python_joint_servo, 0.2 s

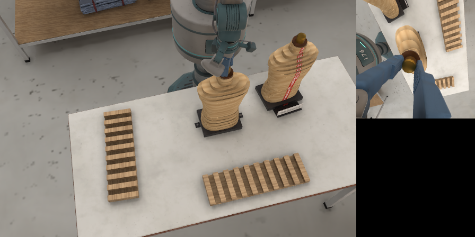R joints 15 13 124 0 43 115, 431 -109 375, -1 0 -100, 77 -64 -1, 29. Torso joints 262. Base. Camera 1042 -409 1283, -47 10 -88, 29 96 -5
arm.servo_j([0.259, 0.230, 2.168, -0.006, 0.748, 2.011])
arm.gripper.move(0.029)
torso.move(0.262)
base.move(0.000, 0.000, 0.000)

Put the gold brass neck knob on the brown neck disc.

arm.servo_j([0.265, 0.220, 2.183, -0.005, 0.744, 2.493])
arm.gripper.move(0.000)
